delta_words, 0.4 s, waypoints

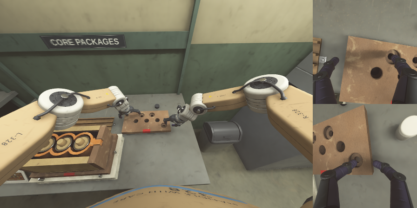R 90 612 379, -28 91 30, 94 33 -12, 34, tips 0 -26 146, 0 25 147. L -189 611 452, -1 94 35, 97 -8 24, 118, tips 0 68 146, 0 -67 146. Base. Camera 688, 0 74 68, 100 0 0

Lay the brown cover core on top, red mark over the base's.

R down 29 tipaway 0 close 1t500500500i500500500 L right 1 down 31 away 1 tipaway 0 close 1t500500499i500500500 B500500500
